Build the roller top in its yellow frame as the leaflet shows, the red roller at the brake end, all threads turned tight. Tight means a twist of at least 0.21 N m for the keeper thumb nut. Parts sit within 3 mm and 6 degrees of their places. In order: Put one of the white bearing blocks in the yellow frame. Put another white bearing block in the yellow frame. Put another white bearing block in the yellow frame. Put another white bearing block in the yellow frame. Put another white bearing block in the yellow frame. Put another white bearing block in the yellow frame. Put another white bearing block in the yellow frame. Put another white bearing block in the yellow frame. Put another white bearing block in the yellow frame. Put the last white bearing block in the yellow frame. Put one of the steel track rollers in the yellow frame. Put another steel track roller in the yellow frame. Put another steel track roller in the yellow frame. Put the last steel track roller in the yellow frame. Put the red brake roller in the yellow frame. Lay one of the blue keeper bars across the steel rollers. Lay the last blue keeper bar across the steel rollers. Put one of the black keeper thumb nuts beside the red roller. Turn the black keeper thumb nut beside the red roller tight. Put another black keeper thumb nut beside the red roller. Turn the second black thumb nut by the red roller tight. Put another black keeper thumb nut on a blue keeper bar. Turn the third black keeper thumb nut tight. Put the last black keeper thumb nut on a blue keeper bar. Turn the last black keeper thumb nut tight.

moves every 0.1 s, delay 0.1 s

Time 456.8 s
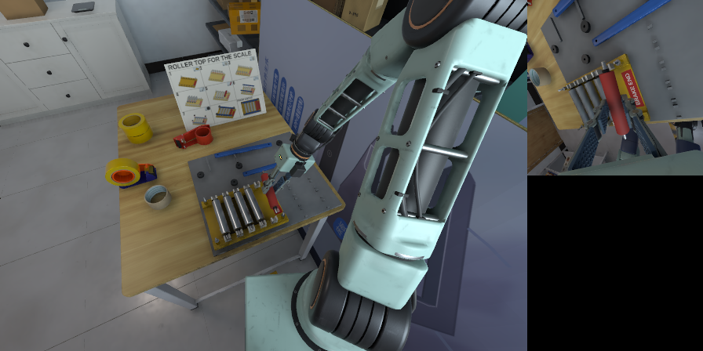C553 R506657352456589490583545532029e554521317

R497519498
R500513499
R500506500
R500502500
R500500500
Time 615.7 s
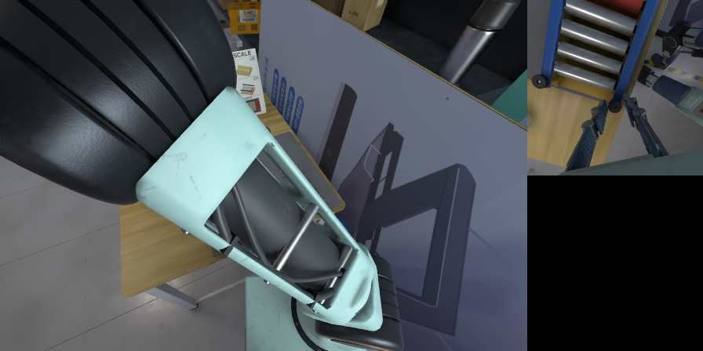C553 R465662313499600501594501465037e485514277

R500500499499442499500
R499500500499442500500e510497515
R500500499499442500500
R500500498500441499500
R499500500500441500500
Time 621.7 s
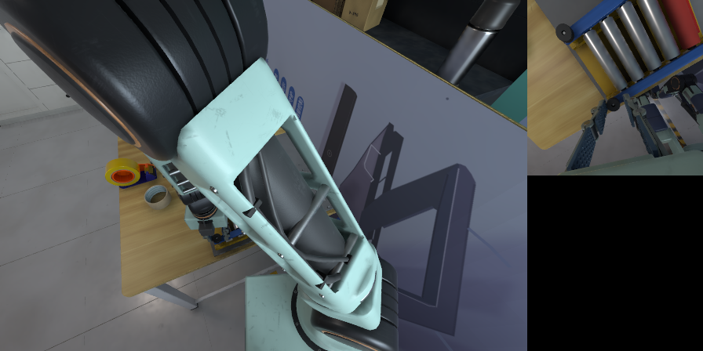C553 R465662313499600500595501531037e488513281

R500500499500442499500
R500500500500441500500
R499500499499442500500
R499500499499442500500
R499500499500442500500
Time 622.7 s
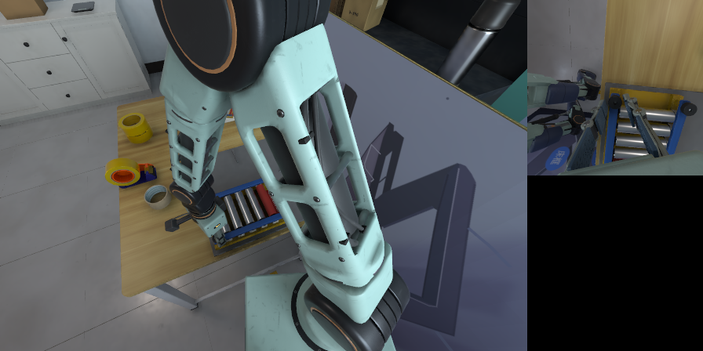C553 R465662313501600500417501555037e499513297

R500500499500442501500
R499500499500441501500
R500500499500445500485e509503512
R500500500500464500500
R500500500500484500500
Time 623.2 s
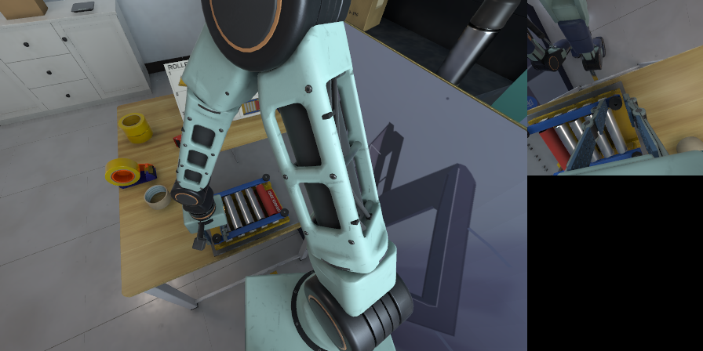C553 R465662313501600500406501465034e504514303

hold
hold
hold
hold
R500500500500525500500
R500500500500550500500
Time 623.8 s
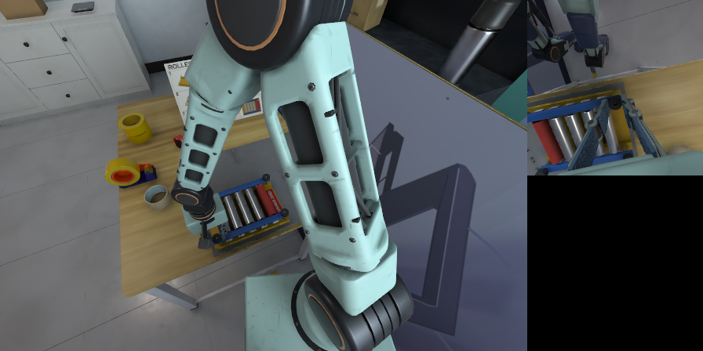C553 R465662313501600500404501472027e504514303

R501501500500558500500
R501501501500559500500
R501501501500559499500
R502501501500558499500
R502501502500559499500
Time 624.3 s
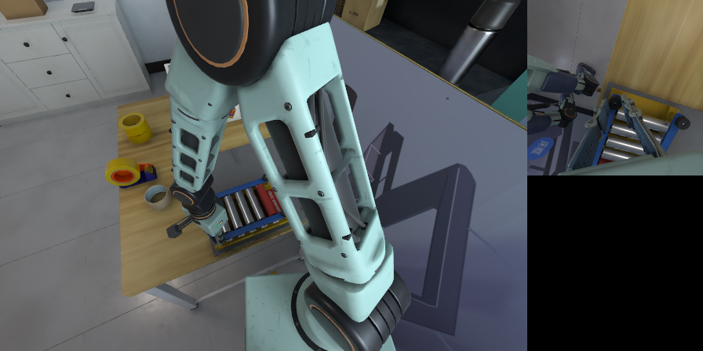C553 R464662313500600500432500573027e499513296

R503501502499559499500
R503501502500559499500
R503501502500560499500
R504500502500559499500e487500483
R504500502500558499500
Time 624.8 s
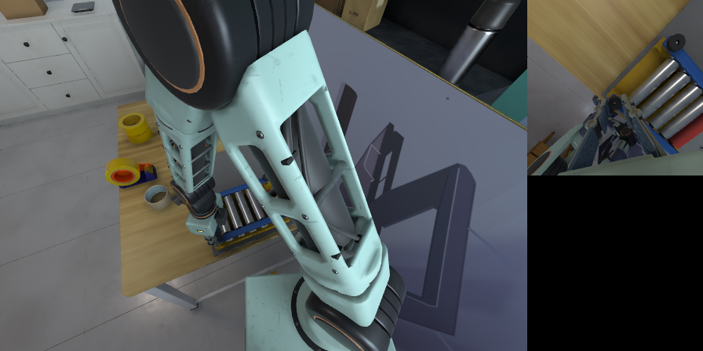C553 R464662313499600499537501593027e493512288

R504500502500558499500
R504500502500558499500
R505500502501560499500
R505500502501559499500
R505500503500558499500
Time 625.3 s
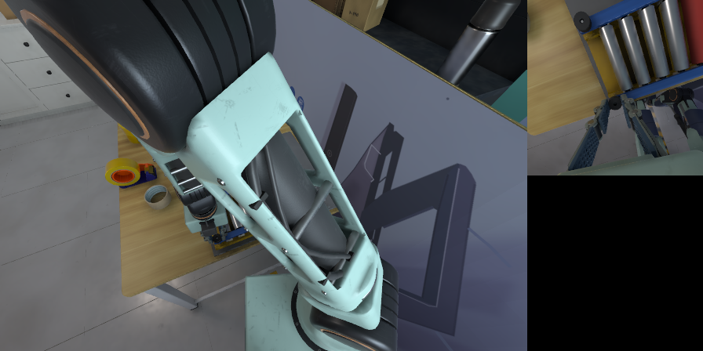C553 R464662313498600500600502508027e487513280

R505500503500560499500
R505500502501559499500
R505500502502559499500
R505500503501559499500
R505500503501559499500
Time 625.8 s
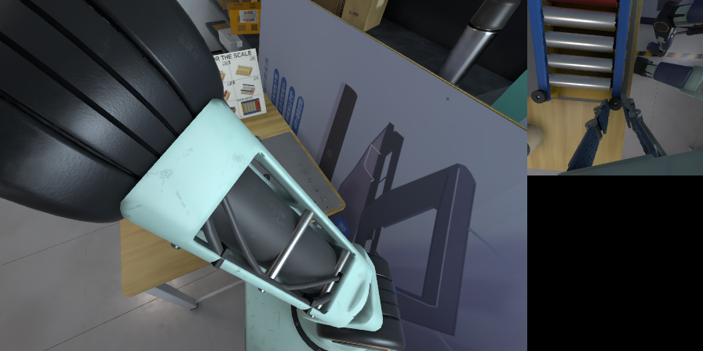C553 R464662312499600500560501420027e482515273

R505500503502559499500e482512475
R504500504502556499510
R504500505502537499500
R502501504501513499500
R500501502501480499500
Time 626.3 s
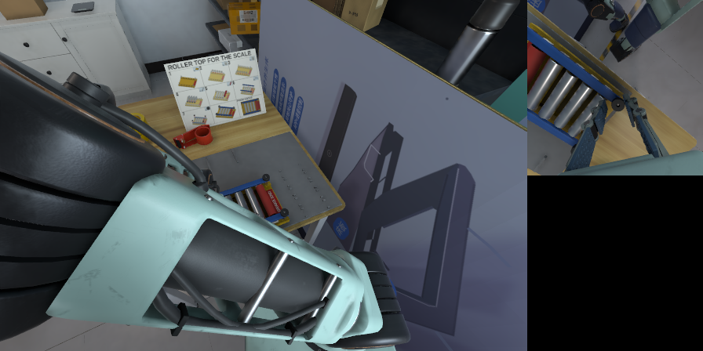C553 R465662313499600500476499403037e475520264

R500501502501454499500
R501501501500442499500
R499500499500440499500
R498500499500441499500e512493515
R499500500499441499500
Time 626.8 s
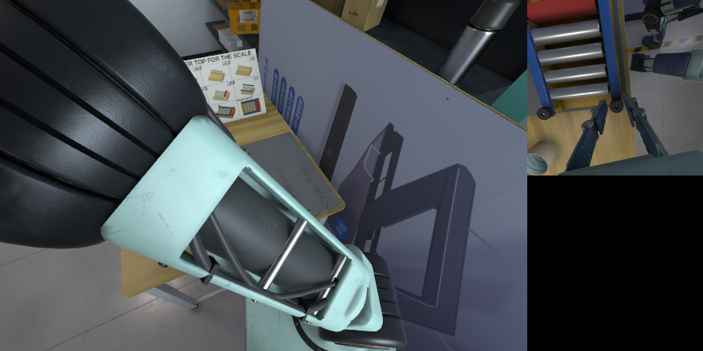C553 R465662313500600501569501428037e481516272

R499500500499441500500
R500500500499441500500
R500499499499441500500e511496515
R499500499499441500500
R499500499500442500500
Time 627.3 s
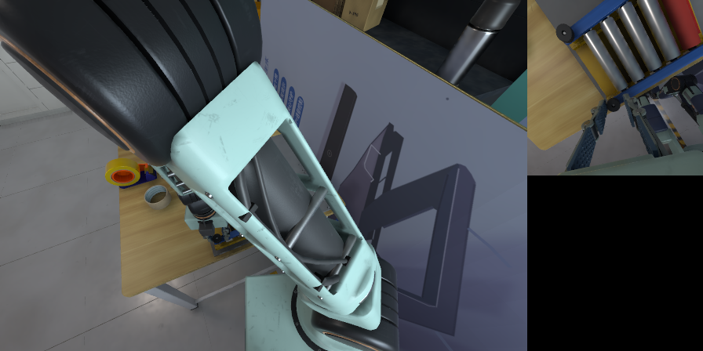C553 R465662313499600500595501531037e488513282

R499500500500442500500
R500500499500441499500
R499500499500442500500
R499500499499442500500
R500500500499441500500
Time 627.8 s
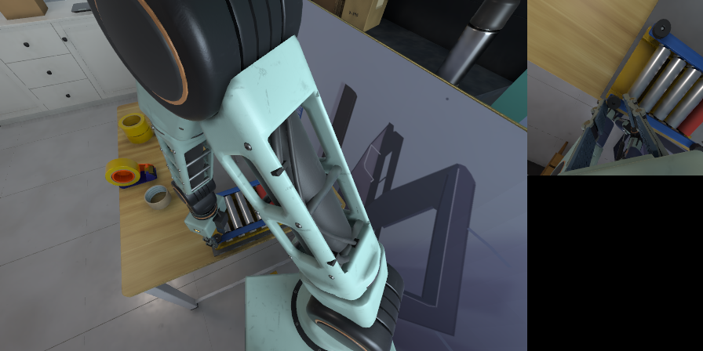C553 R465662313500600499513501599037e494513290

R500500500500442500500
R500500499500442500500e508501510
R499500498500441500500
R499500499500442500500
R500500500500442500500
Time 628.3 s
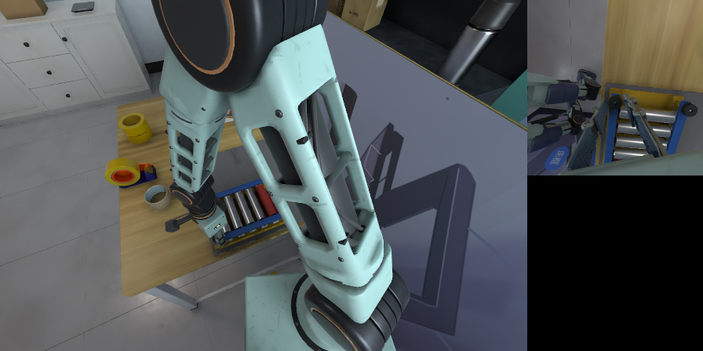C553 R465662313501600500417501555037e499513297

R500500499500442501500
R500500499500442501500
R500500499500446500486e509503512
R500500500500464500500
R499500499500483500500
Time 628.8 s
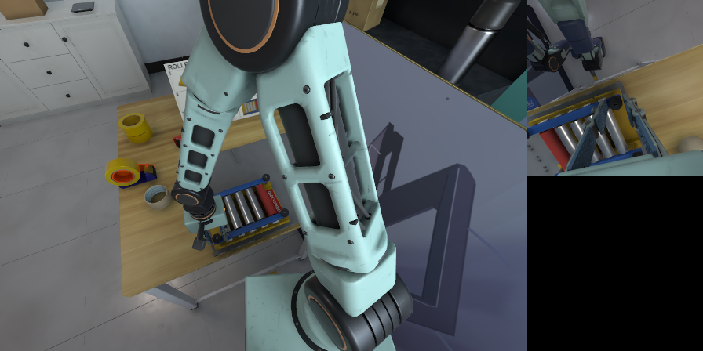C553 R465662313501600500408501462027e504514304

hold
R500500500500499500500
R500500500500500500495
hold
R500500500500504500500
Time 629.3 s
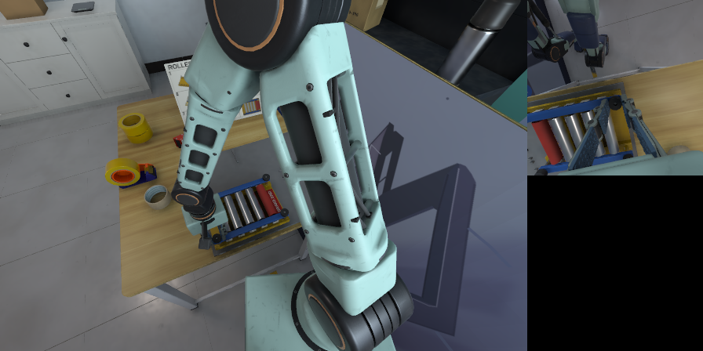C553 R465662313501600500410501457027e505514304

R500500500500525500500
R500500500500548500500
R500500501500557500500
R501500501500558500500
R501500501500559500500
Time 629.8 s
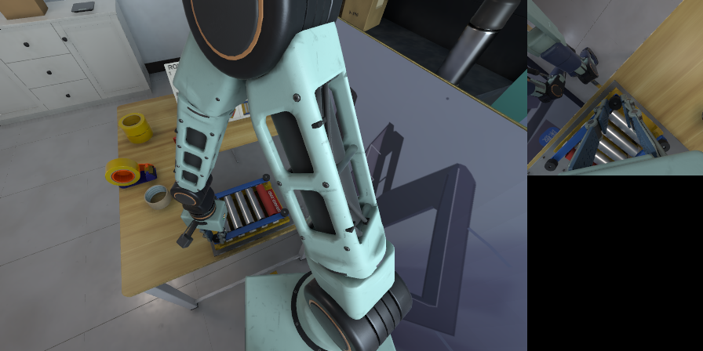C553 R465662313500600500403500526027e502513300

R502500502500560499500
R502500502500559499500
R503500502500559499500
R503500502500558499500
R504500502500558499500e487500484
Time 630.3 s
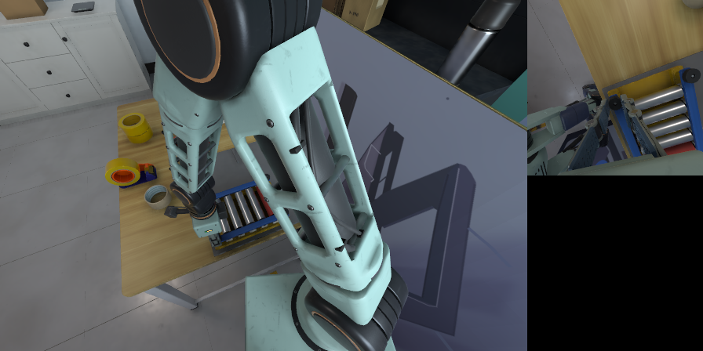C553 R464662313499600499493500600027e495512292

R504500502500559499500e487500483
R504500502500559499500e488501484
R504500502500559499500
R505500502500559499500
R505500502500559499500
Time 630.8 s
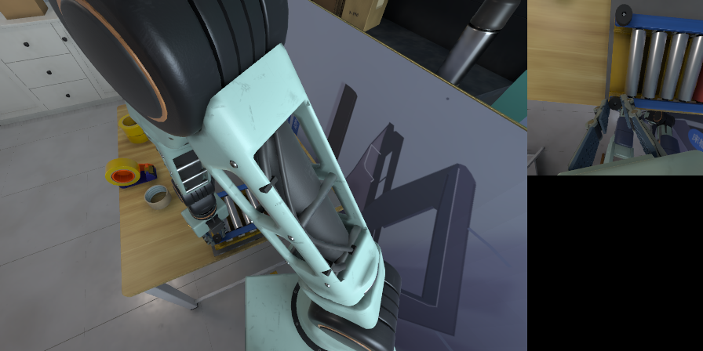C553 R464662313499600500586501550027e489513283

R505500502500559499500
R505500502501559499500
R505500503501559499500
R505500503501558499500
R505500503501559499500
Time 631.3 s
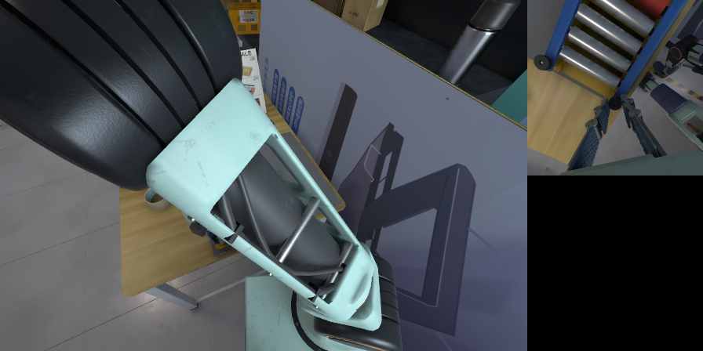C553 R464662313499600500589501454027e484514277

R505500503501560499500
R505500504502559499500
R505500504502559499500e483511475
R505500504502555499510
R505500505502537499500
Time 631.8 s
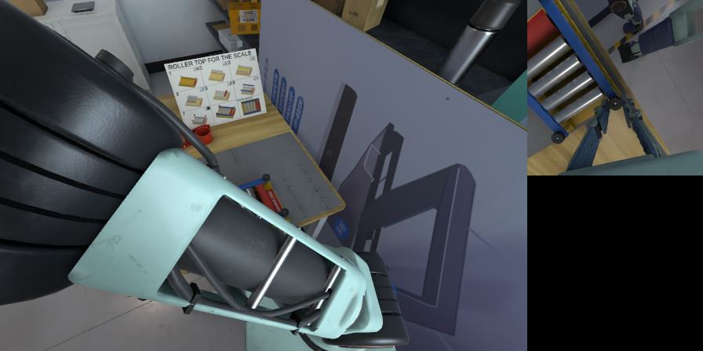C553 R464662312499600499488499401028e476519265

hold
R502501501501481498500
R501501501500453498500
R501500501499442499500
R499500500499441500500e513491518
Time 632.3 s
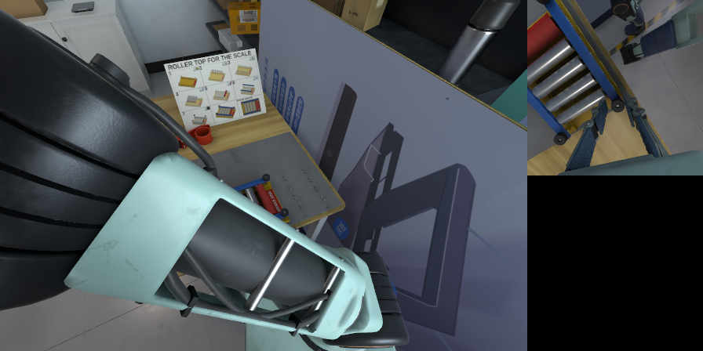C553 R465662313500600500531500405037e478517268

R499500499500441500500
R499500499500441499500
R500500500499441499500
R499500500499441500500
R499499500499441500500
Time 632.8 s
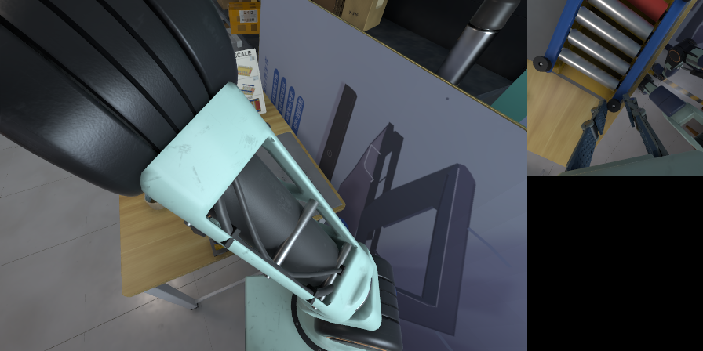C553 R465662313500600500599500487037e485514278

R500500499500442500500
R499500499500442500500
R500500499499441500500e509498513
R499500500499441500500
R499500499500442500500
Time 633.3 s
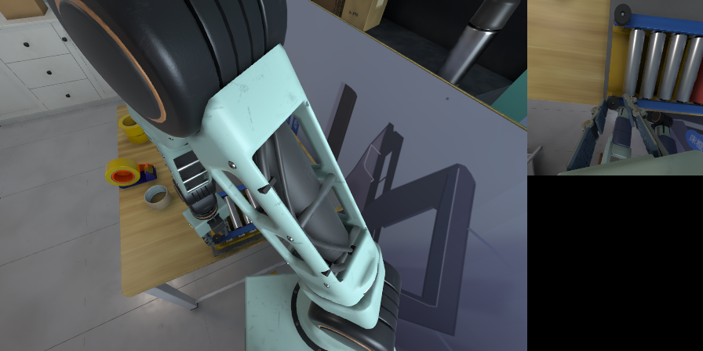C553 R465662313499600499554501584037e491513286

R499500500500442500500
R500500499500442500500
R500500499500442500500
R500500499500441500500
R499500499500442500500
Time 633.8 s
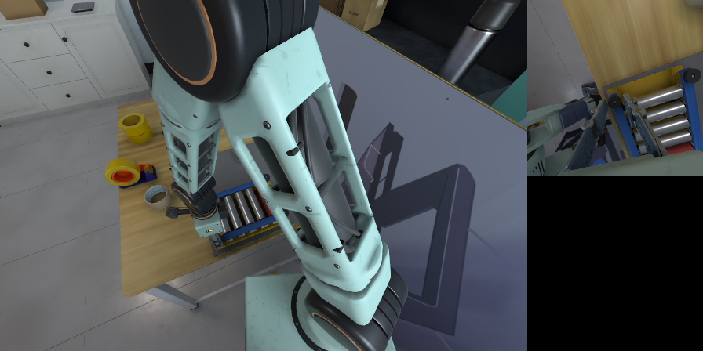C553 R465662313500600500448500586037e497513294

R499500499500442500500
R500500499500442500500e509502512
R500500499500442500500
R499500499500442500500
R500500500500445501463
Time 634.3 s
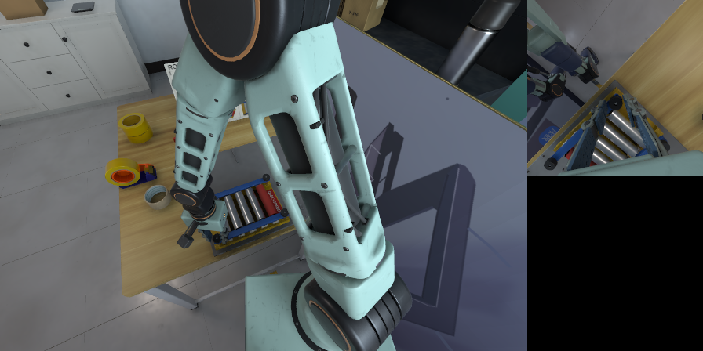C553 R465662313501600500400501491037e502514302

R500500500500464501500
R500500499500484500500
R500500499500495500500
hold
hold
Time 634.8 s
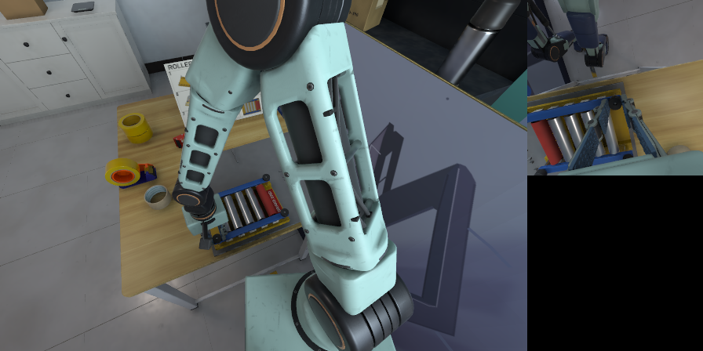C553 R465662313501600501410501457026e505515305

R500500500499525500500
R500500500499550500500
R500500500500559499500
R501500500500559499500e486497482
R501500501500559499500
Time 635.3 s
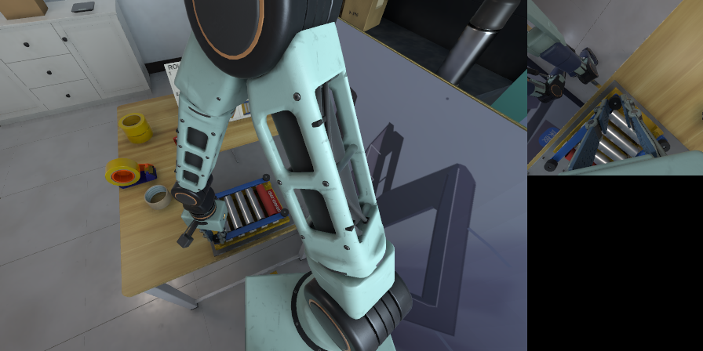C553 R465662313500600500407500537026e500513299

R502500501500559499500
R502500501500559499500
R502500502499559499500
R503500502499559499500
R503500502500559499500
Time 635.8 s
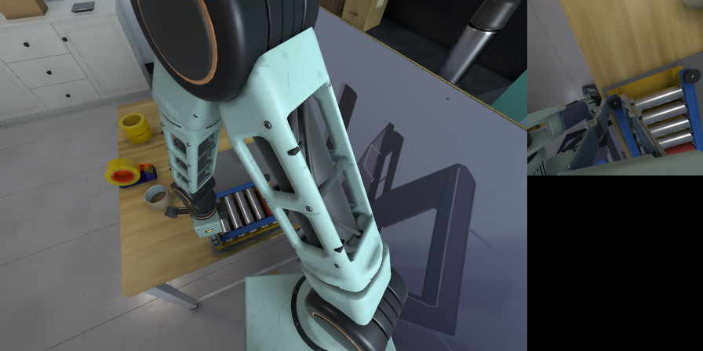C553 R464662313499600499481500598026e496513293

R503500502500559499500
R504500502500559499500
R504500502500560499500
R504500502500559499500
R504500503500558500500
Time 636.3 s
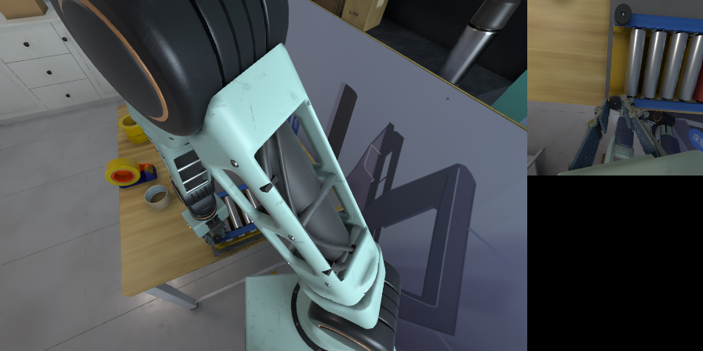C553 R464662313499600500587501550026e489513283

R505500503500559500500e487504483
R505500503500560500500
R505500503501560500500
R505500503501559499500
R505500503501557499500
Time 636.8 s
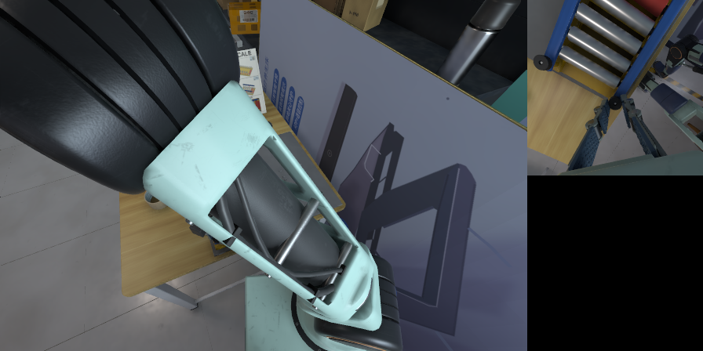C553 R464662312499600500583501444026e483515274

R505500504501545499500
R505500504501532499500
R505500504501526499500
R505500504501525499500
R505500504501525499500
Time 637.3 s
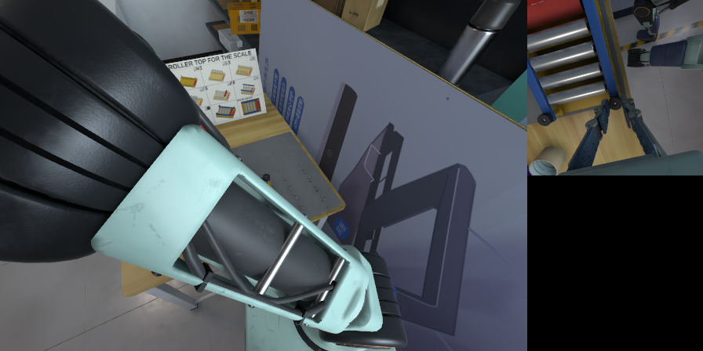C553 R464662312499600499531500405026e479517269

R505500504501525499500
R505500504501525498500
R505500505501525498500
R506500505502525499500
R506500505502525499500
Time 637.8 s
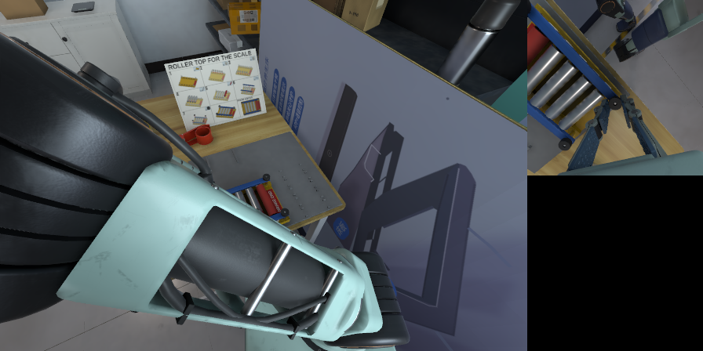C553 R464662312499600499484499401026e475520264

R506500505501525498500e490508487
R506500505501525498500e489509487
R506500505502525498500
R506500505502525498500
R506500505502525498500
